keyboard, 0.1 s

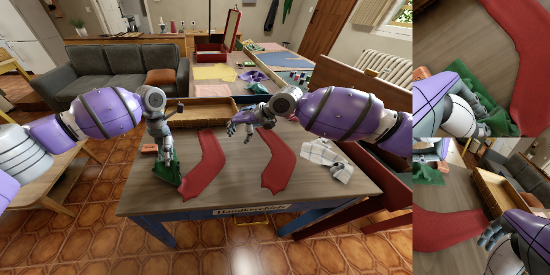R 128 391 393, 0 100 0, -77 0 64, 53, tips 15 13 124, 21 80 125, 4 81 125, -13 80 122. L -131 403 274, 12 61 -78, 9 -79 -60, 1, tips 14 -36 125, 21 -52 126, 3 -53 126, -13 -47 122. Base. Head -5 45. Camera 1268, 0 71 71, 100 0 0

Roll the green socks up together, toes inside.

R> x1 L> f3 w4 k1 q1 x1
